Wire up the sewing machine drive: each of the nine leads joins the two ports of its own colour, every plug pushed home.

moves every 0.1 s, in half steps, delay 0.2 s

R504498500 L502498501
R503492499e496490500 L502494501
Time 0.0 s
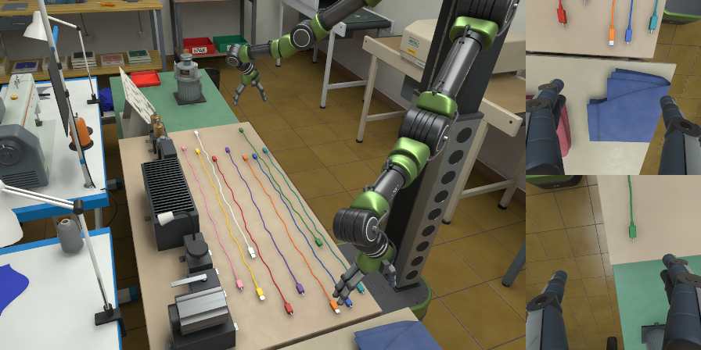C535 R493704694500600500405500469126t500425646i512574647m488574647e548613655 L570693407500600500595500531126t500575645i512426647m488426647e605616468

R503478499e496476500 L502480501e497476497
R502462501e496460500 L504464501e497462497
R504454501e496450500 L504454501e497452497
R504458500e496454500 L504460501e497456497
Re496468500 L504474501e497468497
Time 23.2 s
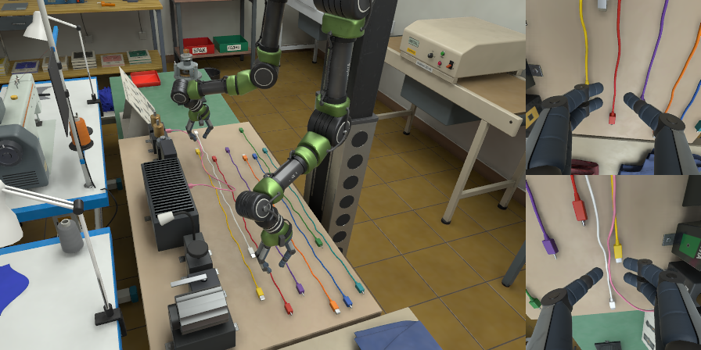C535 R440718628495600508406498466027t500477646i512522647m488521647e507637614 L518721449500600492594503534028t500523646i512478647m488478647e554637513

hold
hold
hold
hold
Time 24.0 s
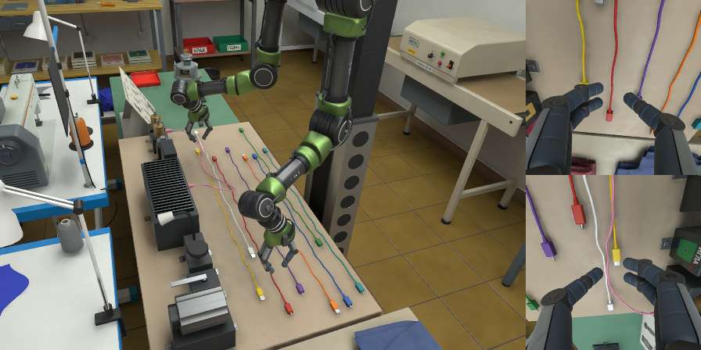C535 R439719629495600507406498466027t500477646i512522647m488521647e507637612 L519720450500600492594503534028t500523646i512478647m488478647e555637512

hold
hold
hold
R501502496 L496504492
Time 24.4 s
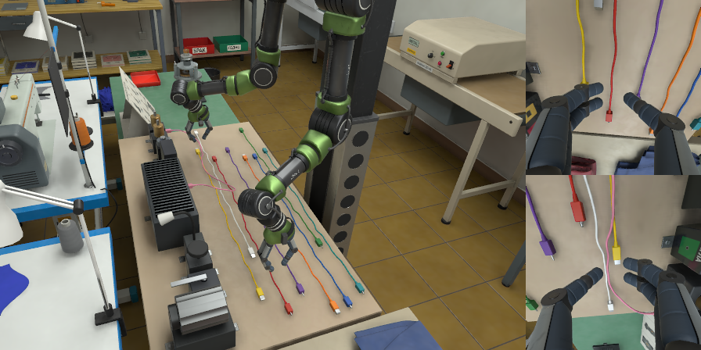C535 R439720630495600507406498466027t500477646i512522647m488521647e507637612 L518720451500600491594503534028t500523646i512478647m488478647e555637512

R501508496 L487508489
R498518493 L470518476
R495526490 L455526466
R494532487 L444534456
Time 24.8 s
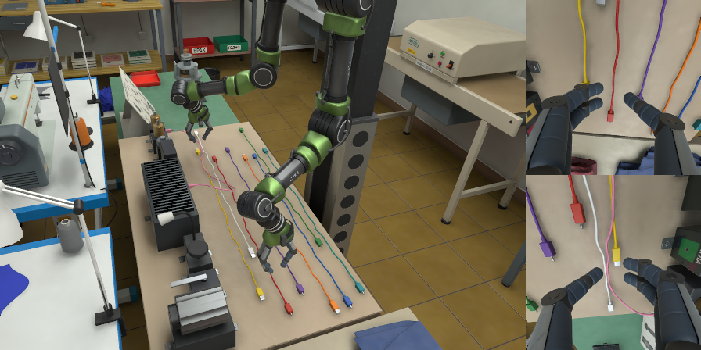C535 R439720629495600507406498466027t500477646i512522647m488521647e507637612 L517721450500600491594503534028t500523646i512478647m488478647e555637511

R492534486500498500500 L440534454
R496530488 L451530460500498500500
R499522491 L464520472
L480512484
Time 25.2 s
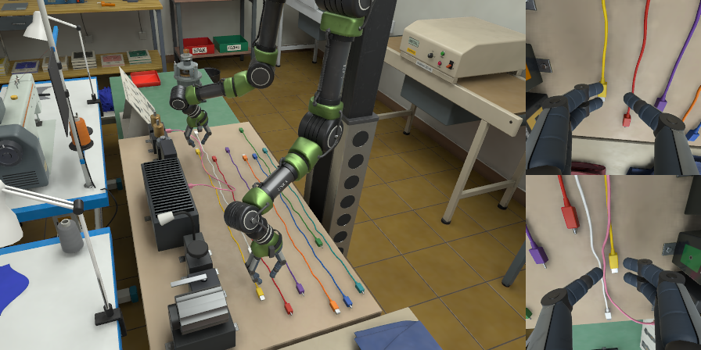C535 R438725627495600507406498465027t500477646i512522647m488521647e504637612 L509726443501600491594502534028t500523646i512478647m488478647e547637502

L492504493
hold
R502500501
hold
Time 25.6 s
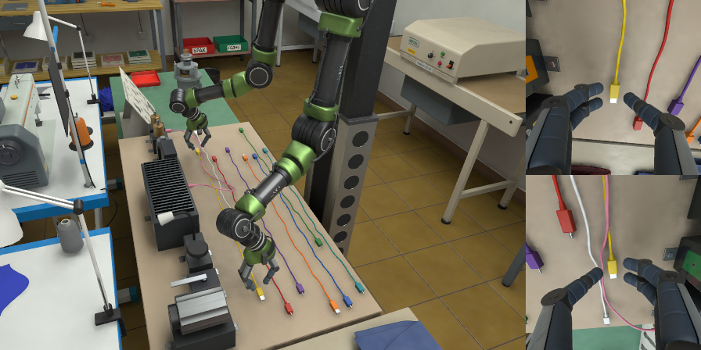C535 R438727626495600507406498465027t500477646i512522647m488521647e503637612 L505728440501600491594502535028t500523646i512478647m488478647e542636497

hold
R501506503 L502506501
R500516504499502502500 L504516501
R502532505 L506530502501502503500
R500544504499504502500t500504500i500496500m500495500 L506542502t500495500i500505500m500504500
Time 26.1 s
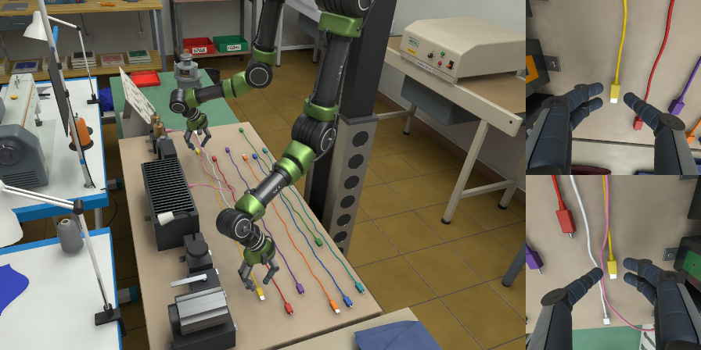C535 R437728626495600507406498465027t500477646i512522647m488521647e503637612 L505728440501600491594502535028t500523646i512478647m488478647e542636497

R503542503t500505500i500495500m500494500 L504540501t500494500m500505500
R501534503t500505500i500495500m500494500 L502532501t500494500i500506500m500505500
R501520503t500505500i500495500m500494500 L501520498t500494500i500506500m500505500
R502512501t500505500i500495500m500494500 Lt500494500i500506500m500505500
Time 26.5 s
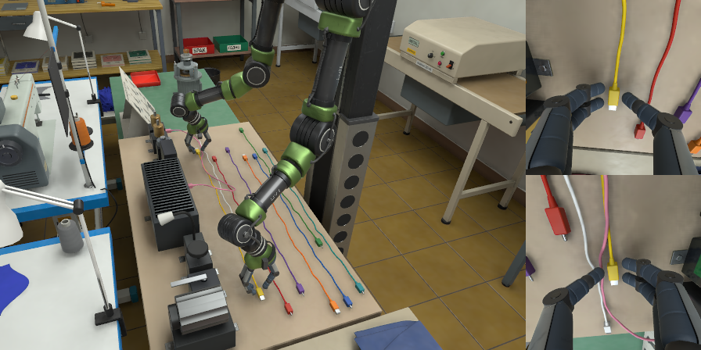C535 R437733627494600507406497466021t500480646i512519647m488518647e500636612 L506734441500600492594503534021t500519646i512481647m488481647e540636495

Rt500499500i500495500m500494500 L502508501t500494500i500506500m500505500
Rt500499500i500495500m500499499 Lt500500499i500503500m500500499
Ri500494500 Lt500496498i500504498m500504498
Rt500498501i500494500 Lt500492496i500506497m500507497
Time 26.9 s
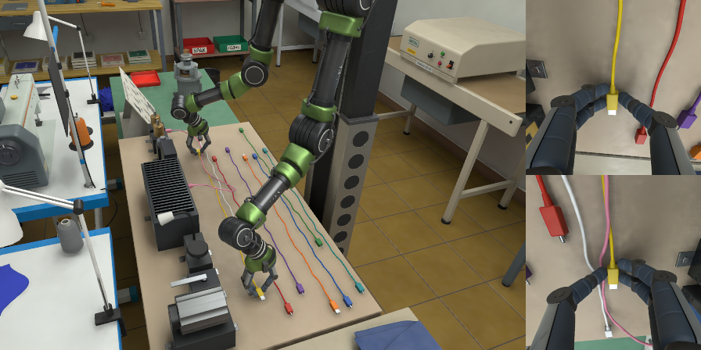C535 R438735627495600507406497467012t500484645i512513647m488513648e498636612 L506735440500600492594503534011t500514646i512487647m488485647e539635494

Rt500500501i500498499m500497499 Lt500488495i500507497m500509497
Rt500504499i500496497m500494498 Lt500489496
R500504500t500508497i500494496m500491497 L501500503i500507497
R500498500t500510497i500493497m500491497 L501496503
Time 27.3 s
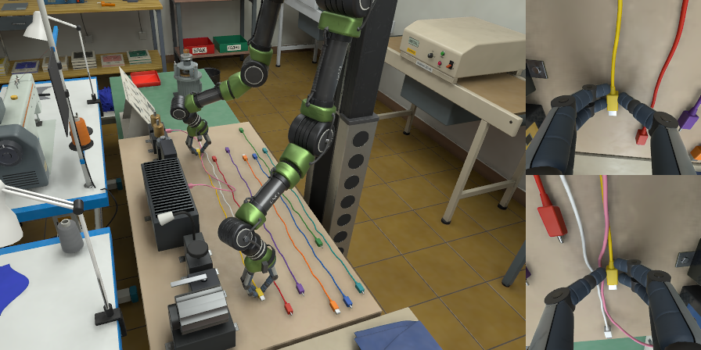C535 R438735627495600507406498467011t500482645i512509647m488513647e498636612 L506736440500600492594503534009t500513644i512488646m488486646e539635493

R498488499 L501486503
R500476500 L502474501
R502466501t500507498i500495498m500493498 L504464501
R504462501t500505498i500496498m500494498 L504462501
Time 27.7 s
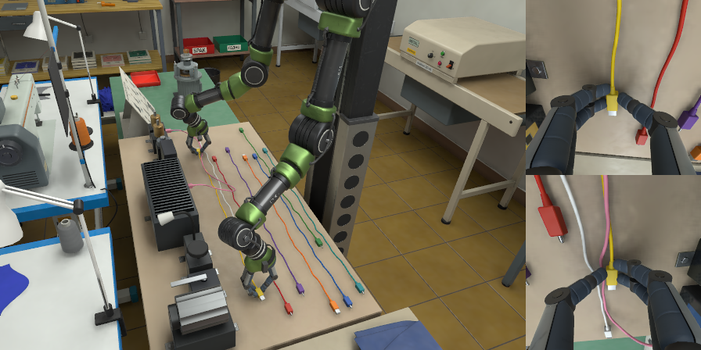C535 R437735627495600507406497467009t500484644i512508646m488511646e499636612 L506736440500600492594503534009t500513645i512488646m488486646e539636494

R504470501 L504470501
Ri500495498
hold
hold
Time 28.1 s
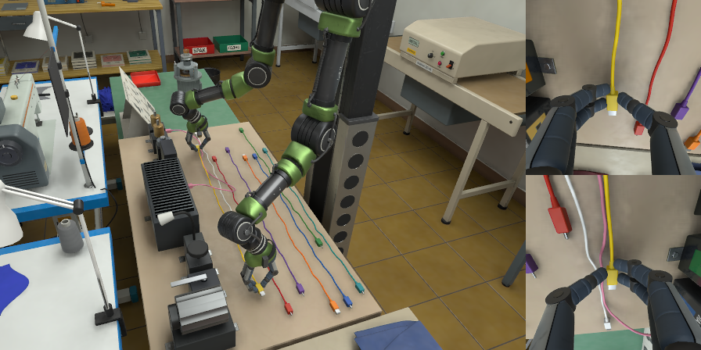C535 R437730627494600507406497467009t500484644i512509646m488512647e502637612 L506730440500600492594503534009t500513645i512488646m488485646e542636496

hold
hold
hold
hold
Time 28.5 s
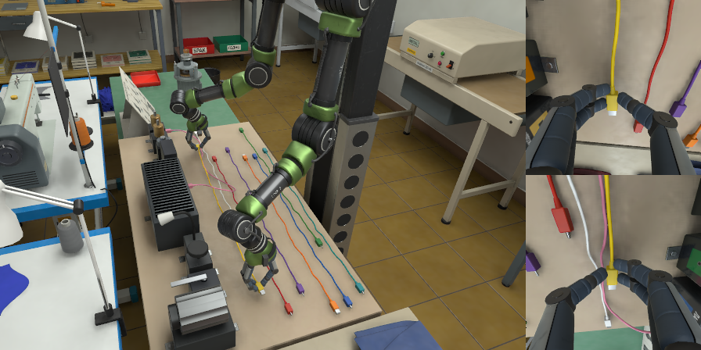C535 R437729627494600507406497467009t500484644i512509646m488512647e502637612 L506729440500600492594503534009t500513645i512488646m488485646e542636497

R501500503
R501500503 L504500501
hold
hold
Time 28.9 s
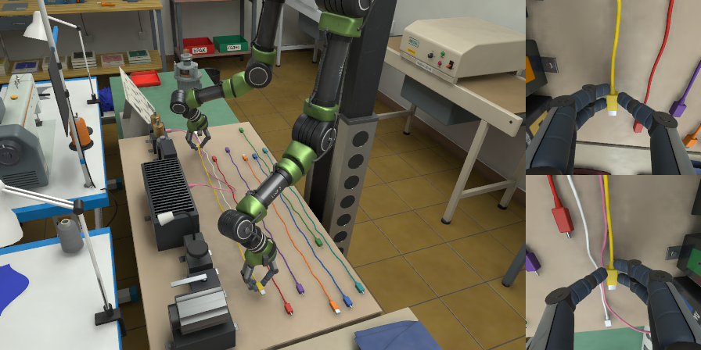C535 R437729627494600507406497467009t500484644i512509646m488512647e502637612 L506729440500600492594503534009t500513645i512488646m488485646e542636497

hold
hold
R510492495498494499500 L508492496500506500500
R519484488498486499500t500510497i500492497m500491496 L516482491500512500500t500485493i500512495m500513495
R538466473497474501500t500513495i500490496m500488495 L534464483500526500500t500481491i500515494m500516494
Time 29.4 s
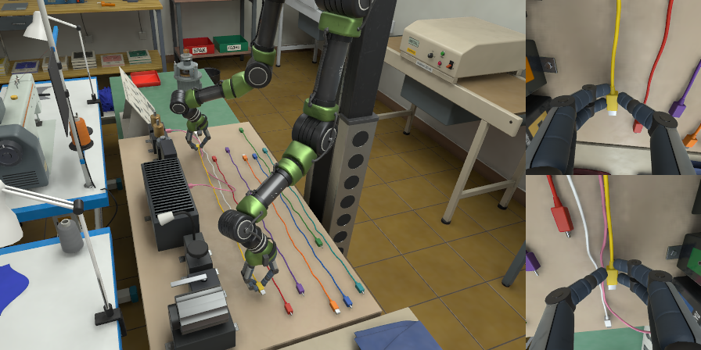C535 R437729627494600507406497467009t500484644i512508646m488512647e502637612 L506730441500600492594503534009t500513645i512488646m488485646e542636497

R553448460497460501500 L550446476501538503500m500516493
R573430446495448502500 L568428467503552503500t500481491i500515494
R586418436493438502500t500513495i500489496m500487495 L579418461502560505500m500517493
R590416429493432502500t500515494i500488495m500486494 L584416457502566505500
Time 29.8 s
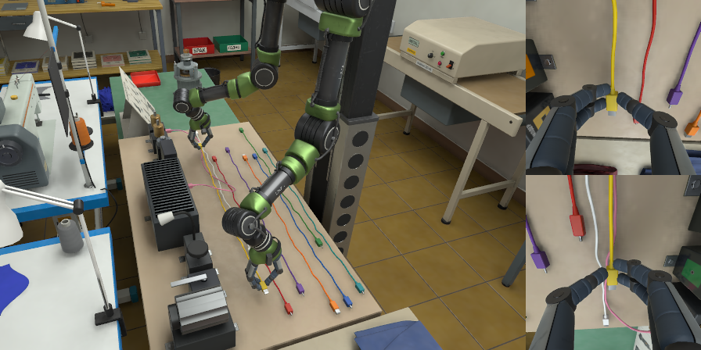C535 R441725624494600505410496456008t500484644i512508646m488511647e510637611 L510725438498600492597503523008t500512644i512488646m488485646e545637500

R591422423494430500500t500517492i500486493m500484493 L582422458503570503500
R584438412494428500500t500518492i500485493m500483493 L570438460501570503500
R576456398494428500500 L553454466502570501500
R562474378493430502500m500483492 L528474476501568503500
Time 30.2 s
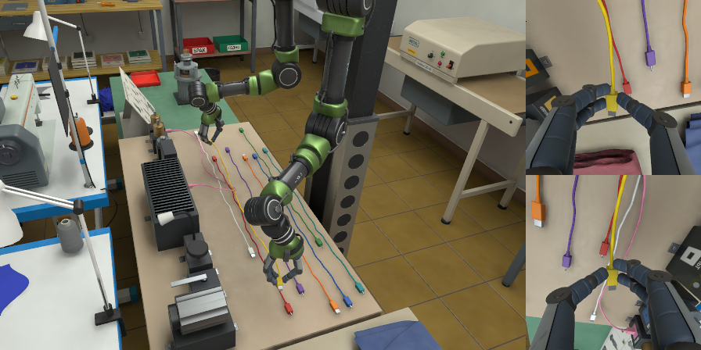C535 R455713613492600499430494428007t500485644i512508646m488511647e530636614 L521713432492600496599507490008t500512644i512488646m488485646e552637508

R548488360493432502500 L503486482501568503500
R529496347493436502500 L477494487501564503500
R515500339494438500500 L459498489501562503500
R502502334494440500500t500509496i500492496m500492497 L445504488503558503500
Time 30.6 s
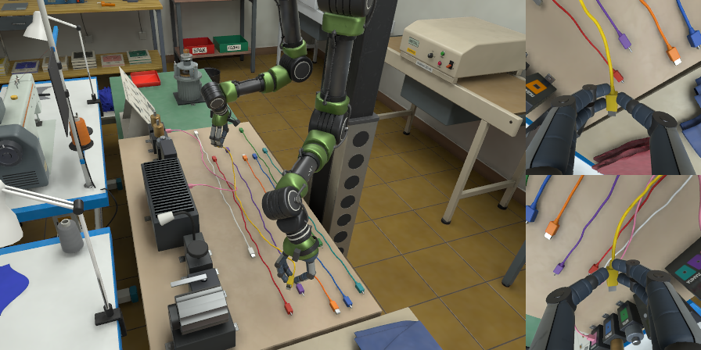C535 R465707595492600494462492408005t500486644i512505645m488512647e536634624 L527707427490600500589509455008t500512644i512488646m488485646e554637512

R494502331494442500500m500492497 L437510485503558503500
R488506331494442500500t500494505i500504503m500503504 L433522484502556505500
R487512333494444500500t500495505i500504504 L432532483502556505500
R488518359494452498500i500503503 L443538487502546505500
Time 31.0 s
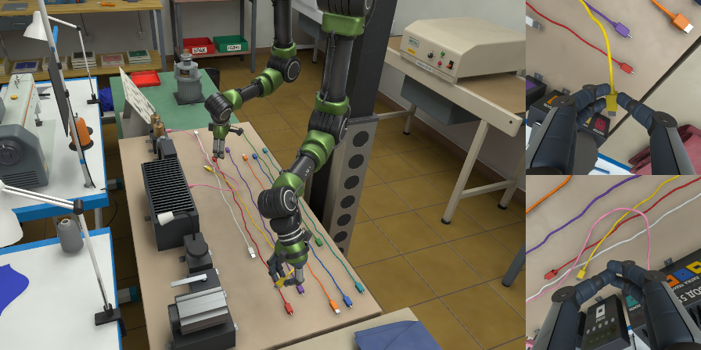C535 R466707570495599490494489401000t500495640i512500643m488501643e524636623 L520708425490599505569511429008t500512644i512488646m488485646e553637510

R494514408496468499500t500501502 L462528492501530503500
Rt500504500
Rt500505500 L495504502499506502500
Rt500506497i500494498m500494498
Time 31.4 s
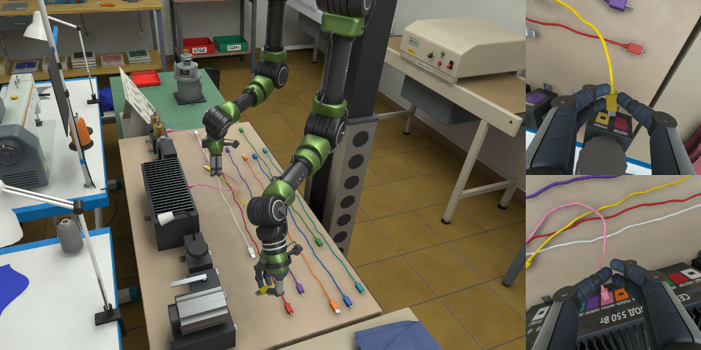C535 R464710547499599487520487403000t500490645i512504647m488504646e514637610 L510713423490599510548513413008t500512644i512488646m488485646e551637506

Rt500513493i500488495m500488495
Rt500516491i500486493m500486493
Rt500511494i500491495m500491495
Rt500504498i500497498m500497498
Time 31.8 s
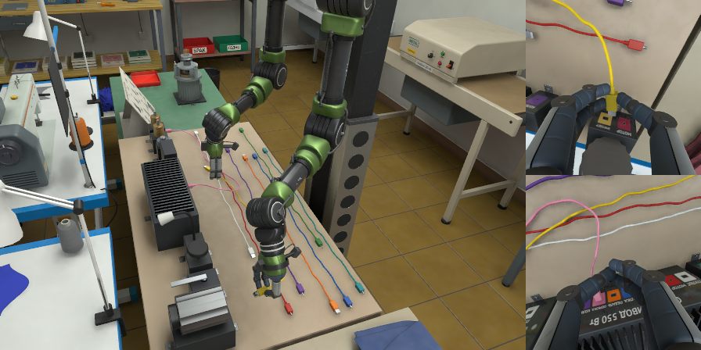C535 R464710545499599486523487404000t500495644i512502646m488502646e513637609 L510714423490599510546513412008t500512644i512488646m488485646e551637506

Rt500499500i500501500m500501500
R502500507500502500500t500498500i500502500m500502500
R501504515502506501500t500493501i500508501m500508501
R497510531502516501500t500486501i500515501m500516501
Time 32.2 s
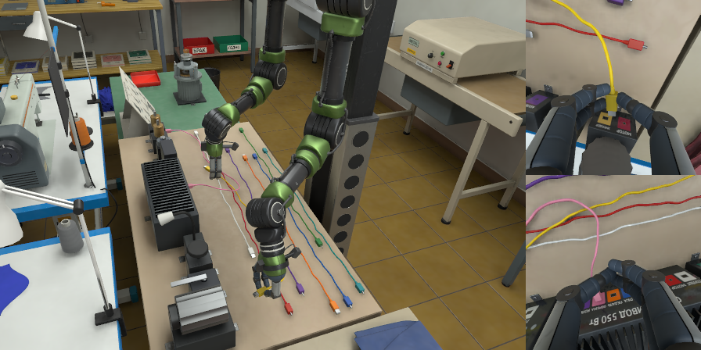C535 R464710545499599486523487404000t500495644i512502646m488502646e513637609 L509714423489599510546514412008t500512644i512488646m488485646e550637505

R491518552504530501500t500484501i500518501m500518501
R485526575504544501500t500489501i500513500
R481534597506556500500m500506500
R480540612508564501500m500502500
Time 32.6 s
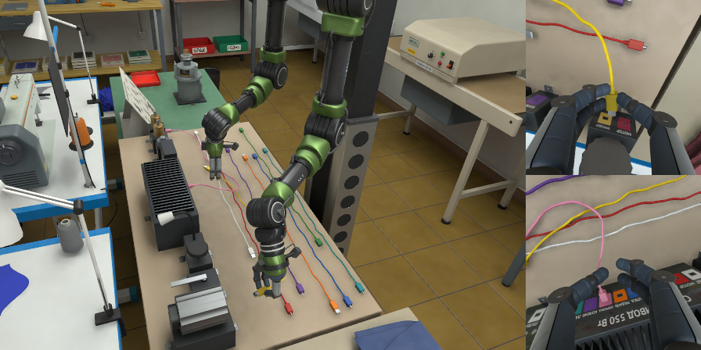C535 R464711549498599487516488402016t500482645i512515647m488515647e514637610 L510714423489599510546514412008t500512644i512488646m488485646e551637506

R479542620508570501500
R478544622510572502500
R477544624510572502500
R477542619510570502500
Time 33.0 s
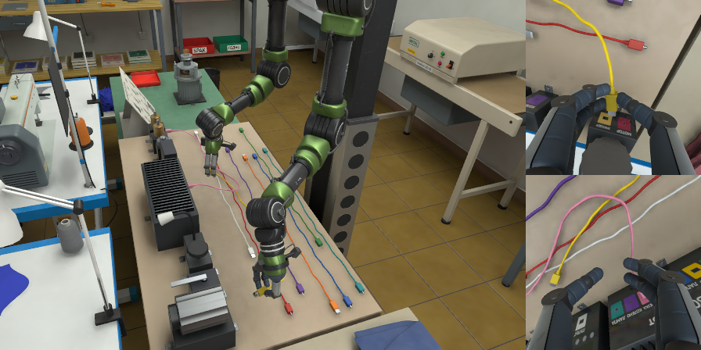C535 R460717564494599492485491402027t500477646i512522647m488521647e516637614 L510714423489599510546514412008t500512644i512488646m488485646e550637505

R480540610508564501500
R484534594508556501500
R488526572506542500500
R493516548504528501500
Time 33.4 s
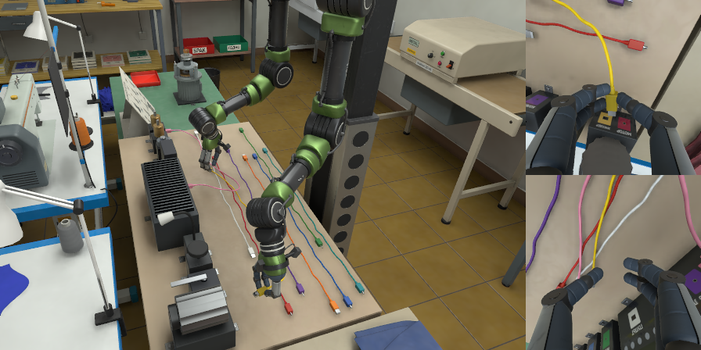C535 R456724583492600499449495414027t500477646i512522647m488521647e518637614 L510714423489599510546514412008t500512644i512488646m488485646e550637505

R497508526
hold
R500500504502502501500
R501500503
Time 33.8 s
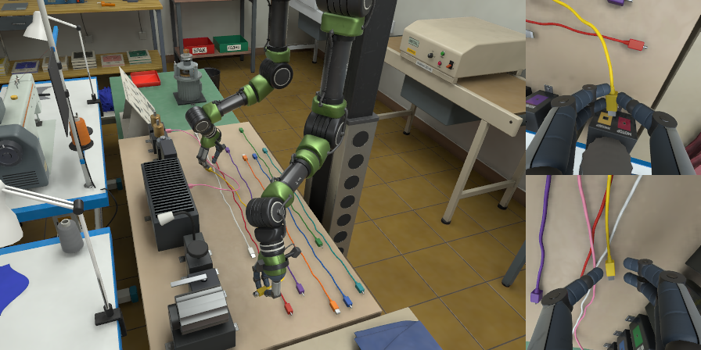C535 R454727592492600503434497425027t500477646i512522647m488521647e518637613 L510714423489599510546513412008t500512644i512488646m488485646e550637505

hold
hold
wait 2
R500498500
hold
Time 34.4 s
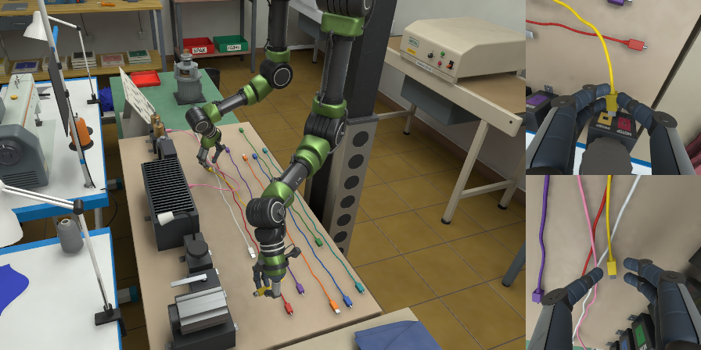C535 R454727593492600504433497426027t500477646i512522647m488521647e518637613 L510714423489599510546513412008t500512644i512488646m488485646e550637505

hold
R496498505
R491500507
R484502513500502500500
R479508516
R482520515498502499500
R487532512
